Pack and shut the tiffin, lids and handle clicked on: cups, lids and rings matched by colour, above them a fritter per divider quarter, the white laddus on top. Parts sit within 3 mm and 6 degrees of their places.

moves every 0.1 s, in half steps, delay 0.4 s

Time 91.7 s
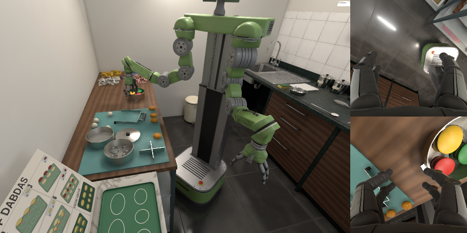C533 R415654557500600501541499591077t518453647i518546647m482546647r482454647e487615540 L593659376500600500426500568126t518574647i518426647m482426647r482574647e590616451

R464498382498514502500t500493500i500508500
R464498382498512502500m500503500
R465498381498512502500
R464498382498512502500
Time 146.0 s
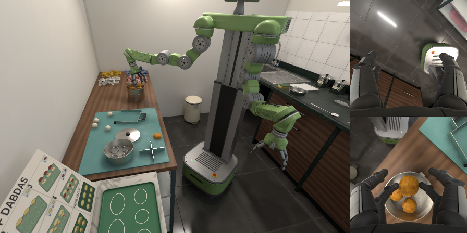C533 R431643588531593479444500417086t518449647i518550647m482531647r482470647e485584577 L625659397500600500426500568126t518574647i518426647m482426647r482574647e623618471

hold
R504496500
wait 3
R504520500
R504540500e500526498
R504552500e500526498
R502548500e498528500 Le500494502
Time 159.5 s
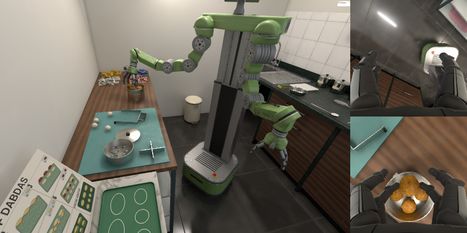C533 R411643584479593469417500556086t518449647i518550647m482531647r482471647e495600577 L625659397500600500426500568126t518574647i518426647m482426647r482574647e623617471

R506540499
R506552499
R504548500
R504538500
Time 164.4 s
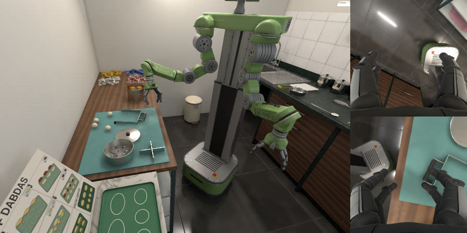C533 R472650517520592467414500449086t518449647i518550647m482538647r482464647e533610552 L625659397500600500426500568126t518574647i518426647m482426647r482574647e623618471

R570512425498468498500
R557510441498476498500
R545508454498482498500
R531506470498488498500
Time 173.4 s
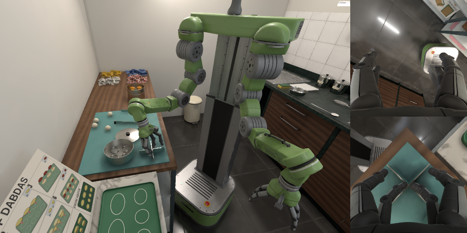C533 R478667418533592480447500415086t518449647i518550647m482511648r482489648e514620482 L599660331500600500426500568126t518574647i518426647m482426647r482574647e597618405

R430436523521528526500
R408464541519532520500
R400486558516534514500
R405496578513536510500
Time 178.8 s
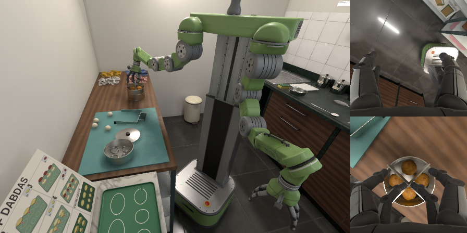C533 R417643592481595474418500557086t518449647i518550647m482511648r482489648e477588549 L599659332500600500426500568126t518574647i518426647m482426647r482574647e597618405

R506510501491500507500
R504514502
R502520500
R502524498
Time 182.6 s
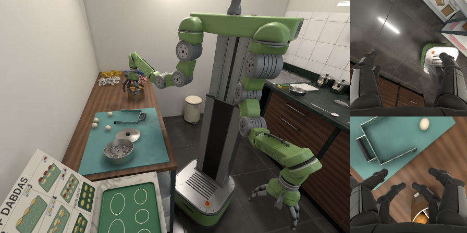C533 R421644539488595472407499537086t518449647i518550647m482514647r482485647e489610515 L599659331500600500426500568126t518574647i518426647m482426647r482574647e597618405

R511508372508478497500
R511508374508478497500
R511508374508480497500
R511510372510480499500
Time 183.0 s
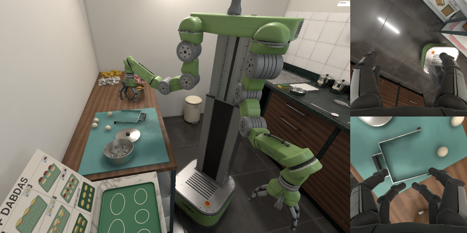C533 R424646512494597478402499522086t518449647i518550647m482514647r482486647e495613501 L599659331500600500426500568126t518574647i518426647m482426647r482574647e597618405

R511508374508480499500
R511506374508480499500
R511506376508480501500
R511508374506480501500
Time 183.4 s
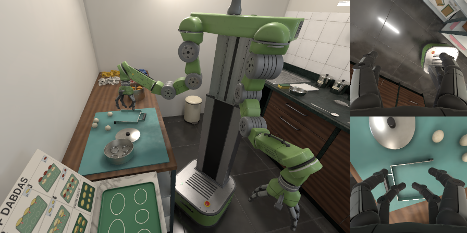C533 R426648485499599485400500507086t518449647i518550647m482514647r482486647e498615491 L599659331500600500426500568126t518574647i518426647m482426647r482574647e597618405

R511508374506482501500
R511506372506482501500
R511506374506484501500
R510506384504486502500
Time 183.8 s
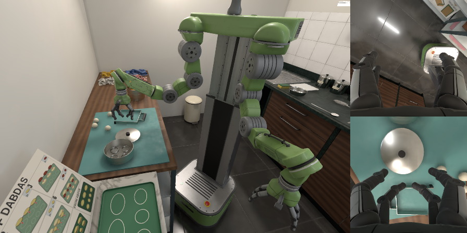C533 R428650461500600491400500494086t518449647i518550647m482514647r482486647e496617483 L599659331500600500426500568126t518574647i518426647m482426647r482574647e597618405

R510506396504488502500
R508504416502490500500
R504502435500494500500
R503500457500496502500
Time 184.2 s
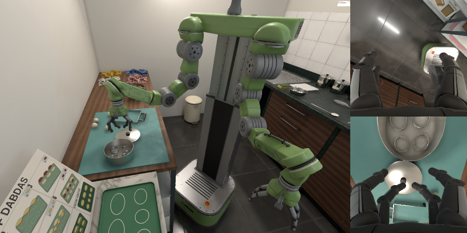C533 R430652432500600498402500480086t518449647i518550647m482514647r482486647e491617471 L599660331500600500426500568126t518574647i518426647m482426647r482574647e597618405

R503500473
R502498484
R501498490
Re504460502
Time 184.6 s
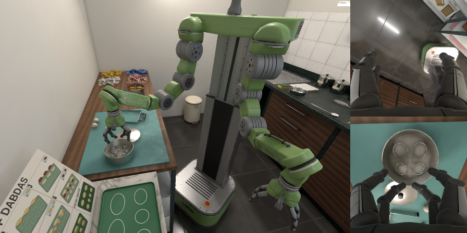C533 R431653418501600500403501476086t518449647i518550647m482514647r482486647e488615462 L599660331500600500426500568126t518574647i518426647m482426647r482574647e597618406

R502500498
hold
R500498502500498500500
R500498502
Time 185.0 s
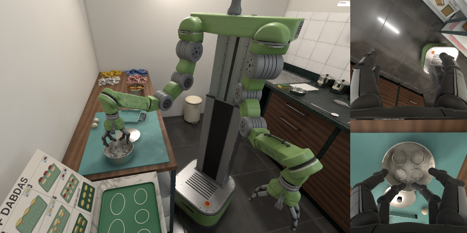C533 R432653414500600500403500475086t518449647i518550647m482514647r482486647e488615460 L599660331500600500426500568126t518574647i518426647m482426647r482574647e597618406

hold
hold
hold
R500500504
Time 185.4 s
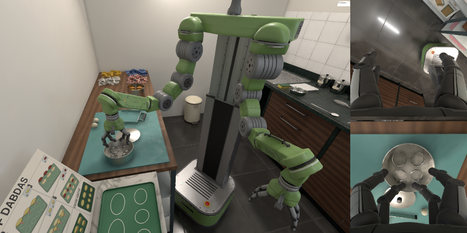C533 R432653414500600500403500474086t518449647i518550647m482514647r482486647e488615460 L599660331500600500426500568126t518574647i518426647m482426647r482574647e597618405

R501500506
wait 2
R500498502
hold
Rt500508500i500493500m500523500r500477500
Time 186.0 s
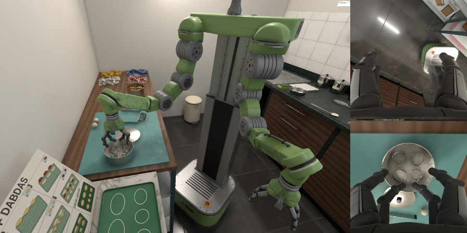C533 R432653414500600500403500474086t518449647i518550647m482514647r482486647e488615461 L599660331500600500426500568126t518574647i518426647m482426647r482574647e597618405

Rt500503500i500498500m500533500r500467500
Rt500495500i500505500m500531501r500469501
Rt500488500i500513500m500529499r500472499
Rt500485500i500517500m500523499r500477499
Rt500485500i500516500m500522499r500478499
Rt500484499i500517499m500519498r500480498
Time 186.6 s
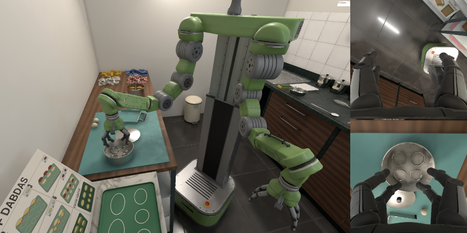C533 R431653414500600500403500474079t518453647i518547647m482537648r482463648e488615460 L599660331500600500426500568126t518574647i518426647m482426647r482574647e597618405

Rt500481495i500518495m500518495r500482495
Rt500482492i500518491m500517491r500483491
Rt500481488i500518488m500518488r500482488
Rt500483487i500520487m500520487r500480487
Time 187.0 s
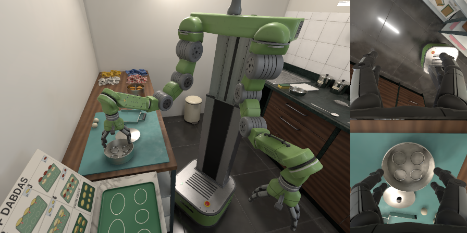C533 R431653414500600500403500474123t518431647i518570647m482571647r482429647e488615460 L599660331500600500426500568126t518574647i518426647m482426647r482574647e597618405

Rt500486488i500517489m500517489r500483489
hold
Ri500504497
Rt500501501i500499501m500498501r500502501
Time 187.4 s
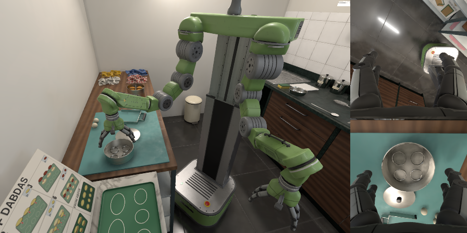C533 R431653414500600500403500474126t518410637i518589637m482589637r482411637e488615460 L599660331500600500426500568126t518574647i518426647m482426647r482574647e597618405

R500514502t500505505i500494504m500495504r500506504
R500536502i500495503m500494503
R502550504t500504503i500495502m500495503r500505503
R502550502t500504502i500499501m500499501r500502502
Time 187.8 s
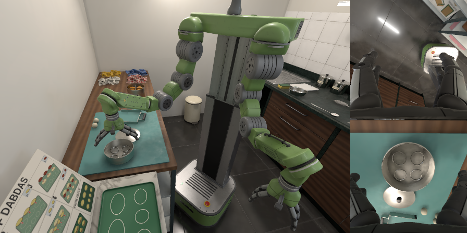C533 R431653414500600500403500474126t518400627i518602629m482602629r482398629e488615460 L599660331500600500426500568126t518574647i518426647m482426647r482574647e597618405

R502542502t500502501i500498501m500499501r500502501
R500530502498500500500
R500520502
R500514502m500499500
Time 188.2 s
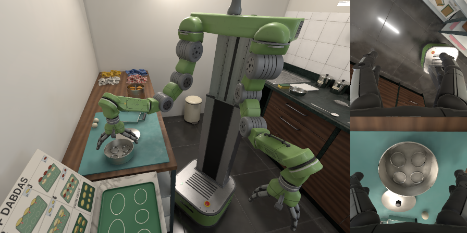C533 R432663414500600501403500474126t518406632i518595633m482596633r482405633e489619461 L599660331500600500426500568126t518574647i518426647m482426647r482574647e597618405

hold
R500502502
hold
hold
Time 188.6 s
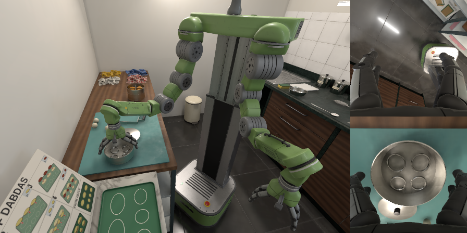C533 R431668414500600500403500474126t518406633i518594633m482595634r482406634e490621462 L599660331500600500426500568126t518574647i518426647m482426647r482574647e597618405

Rt500497500i500495505m500495505r500505505
Rt500506506r500506505
Rt500519512i500489507m500489507r500511507
Ri500486508m500486508r500514508
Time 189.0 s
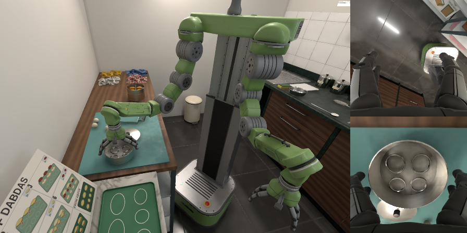C533 R431668414500600500403500474126t518406633i518594633m482594633r482406634e490621462 L599660331500600500426500568126t518574647i518426647m482426647r482574647e597618405

Rt500512507i500486507m500486507r500513507
Rt500509505i500487506m500488506r500513506
Ri500485506m500486506r500515506
Rt500508504r500515506
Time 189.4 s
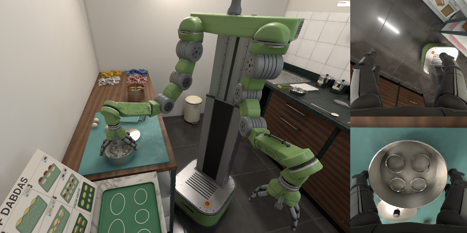C533 R431668414500600500403500474126t518419643i518584641m482584641r482416641e490621462 L599660331500600500426500568126t518574647i518426647m482426647r482574647e597618405

Ri500486506m500486506
Rt500507504
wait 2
R501476506
R502450514
R499430538
R496426569
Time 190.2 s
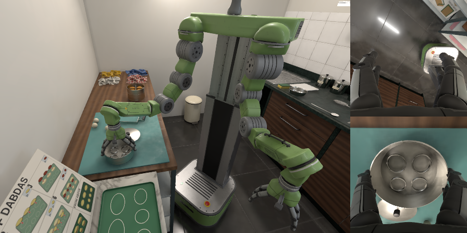C533 R431668414501600500403500474126t519417643i518583641m482583641r482418642e490621462 L599660331500600500426500568126t518574647i518426647m482426647r482574647e597618405

R494442599500502500500
R493460622
R492476632
R492482632
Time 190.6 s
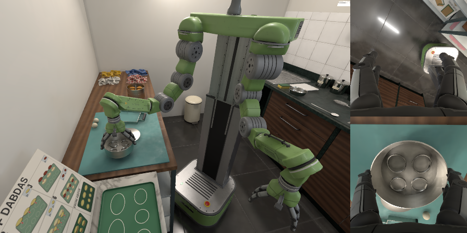C533 R431654424500600499403499474126t519417643i518583641m482583641r482418642e490619465 L599660331500600500426500568126t518574647i518426647m482426647r482574647e597618406

R492484632
R492484632502502500500
R492482634
R492484634
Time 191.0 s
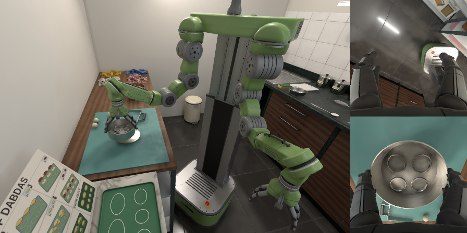C533 R429650448500600499403500475126t519417643i518583641m482583641r482418642e495616477 L599659331500600500426500568126t518574647i518426647m482426647r482574647e597618405

R492484634
R492482634
R492482634502502500500
R492484634
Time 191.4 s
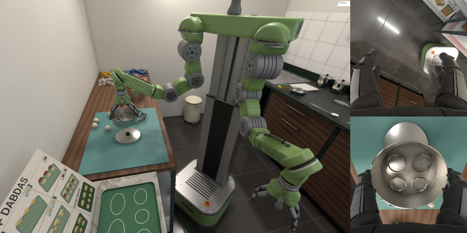C533 R427647478500600499403500476126t519417643i518583641m482583641r482418642e498613486 L599659331500600500426500568126t518574647i518426647m482426647r482574647e597618405

R492484634
R492480634
R494482634
R494482634502502502500
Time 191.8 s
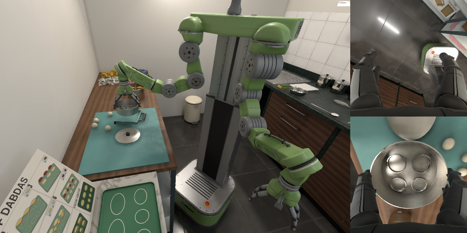C533 R426644502500600499403500476126t519417643i518583641m482583641r482418642e497609494 L599659331500600500426500568126t518574647i518426647m482426647r482574647e597618405

R494482634
R492480632
R492480632
R494480634502502500500
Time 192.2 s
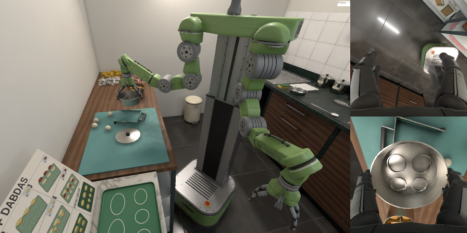C533 R424641530500600499403500477126t519417643i518583641m482583641r482418642e491605503 L599659331500600500426500568126t518574647i518426647m482426647r482574647e597618405

R494482634
R494480632
R495480626
R496482613
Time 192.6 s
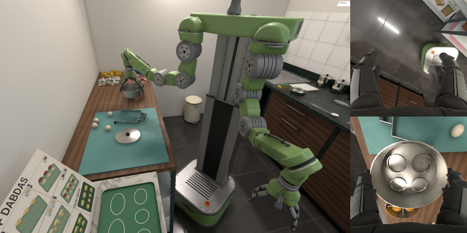C533 R422638557501600499403500478126t519417643i518583641m482583641r482418642e483599517 L598659331500600500426500568126t518574647i518426647m482426647r482574647e597618405

R497488595
R499494575
R498500551
R500502532
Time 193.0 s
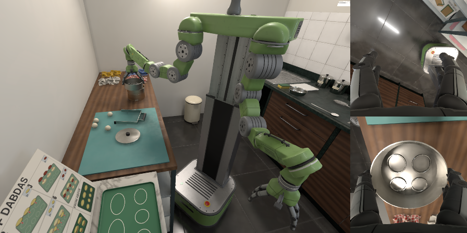C533 R420635585501600499402501478126t519417643i518583641m482583641r482418642e475591534 L598659332500600500426500568126t518574647i518426647m482426647r482574647e597618405

R500502516
R501504508
R502502504
R502500502
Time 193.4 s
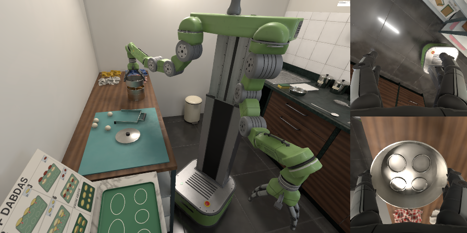C533 R419636595501600499402501478126t519417643i518583641m482583641r482418642e473585541 L599659332500600500426500568126t518574647i518426647m482426647r482574647e597618405

R502498502
Re505460495
Re505460495
Re505460495
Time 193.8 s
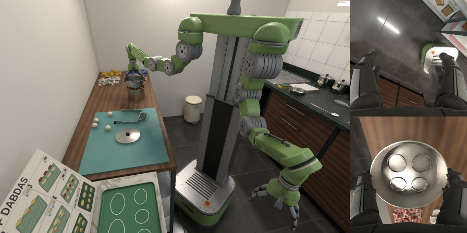C533 R419637596501600500402500478126t519417643i518583641m482583641r482418642e473585542 L599659331500600500426500568126t518574647i518426647m482426647r482574647e597618405

Re505460495
Re505460495
R504496498
R503496496
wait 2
Re505460495
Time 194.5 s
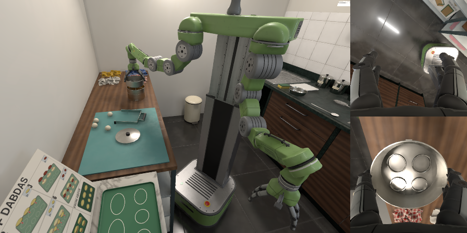C533 R419637596500600500402500478126t519417643i518583641m482583641r482418642e473586542 L599659332500600500426500568126t518574647i518426647m482426647r482574647e597618405

Re505460495
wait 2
R504506500496500500500
R506514497492502499500
R504516500492502499500
R502512500
R502508500
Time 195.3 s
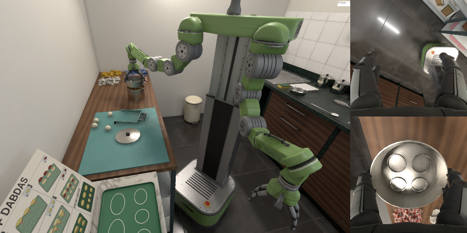C533 R419638596500600499402500478126t519417643i518583641m482583641r482418642e473586542 L599659331500600500426500568126t518574647i518426647m482426647r482574647e597618405

R504504498
R502502500
R502500502
R502500504
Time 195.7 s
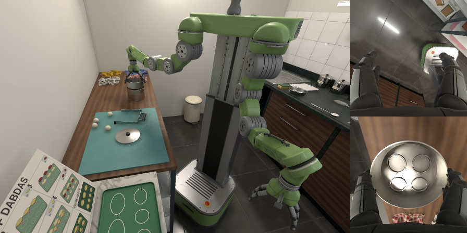C533 R420642596501600495402500479126t519417643i518583641m482583641r482418642e473585543 L598659332500600500426500568126t518574647i518426647m482426647r482574647e597618405

R502502502502500500500
R502502500504500502500
R502500498504500502500
R504500498504500502500
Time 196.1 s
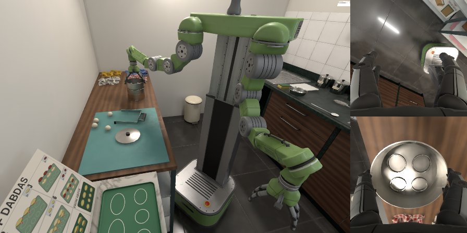C533 R420642596501600495402500479126t519417643i518583641m482583641r482418642e472586544 L599659331500600500426500568126t518574647i518426647m482426647r482574647e597618405

R504500498504500502500
R504500498
R502502498502500502500
hold
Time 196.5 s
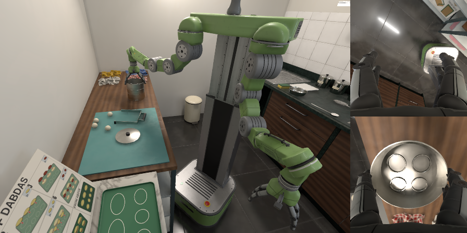C533 R419643596500600497402500479126t519417643i518583641m482583641r482418642e473588542 L599659332500600500426500568126t518574647i518426647m482426647r482574647e597618405

hold
hold
hold
hold
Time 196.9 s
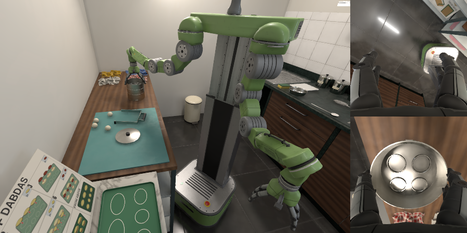C533 R420643596500600500402500479126t519417643i518583641m482583641r482417642e473589541 L599659331500600500426500568126t518574647i518426647m482426647r482574647e597618405

hold
hold
hold
hold
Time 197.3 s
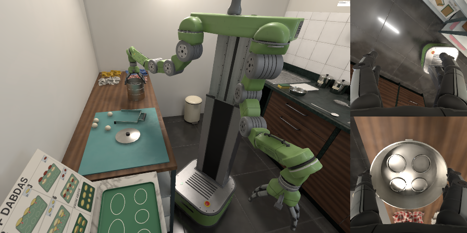C533 R420643596500600501402500479126t519417643i518583641m482583641r482417642e473589541 L599659331500600500426500568126t518574647i518426647m482426647r482574647e597618405

hold
hold
hold
hold
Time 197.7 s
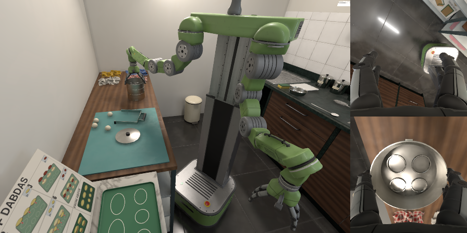C533 R420643596500600501402500479126t519417643i518582642m482583641r482417641e473589541 L599660331500600500426500568126t518574647i518426647m482426647r482574647e597618405

hold
hold
R504508498
R505492493
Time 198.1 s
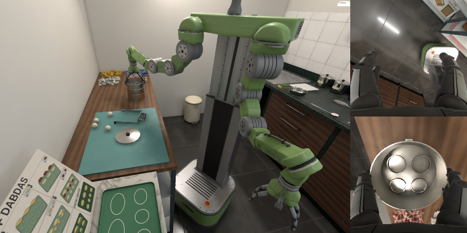C533 R420642596500600501402500479126t519417643i518582642m482583641r482417641e473589541 L599660331500600500426500568126t518574647i518426647m482426647r482574647e597618405

R506474483
R512466450
R522472413
R528484386
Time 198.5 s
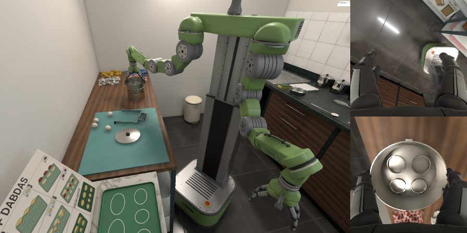C533 R420642595500600501402501479126t519417643i518582642m482583641r482417641e473589541 L599659331500600500426500568126t518574647i518426647m482426647r482574647e597618405

R530492378
R526496384
R523498394
R520500417
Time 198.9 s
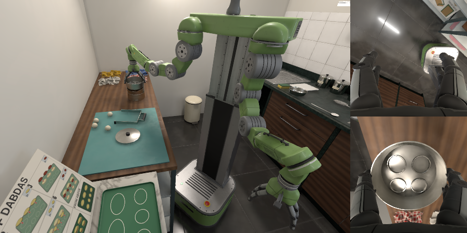C533 R422637583499600500402499479126t519418643i518582642m482583641r482418642e479596530 L598659332500600500427500568126t518574647i518426647m482426647r482574647e597618405

R516500436
R511498454
R509498471
R506498481
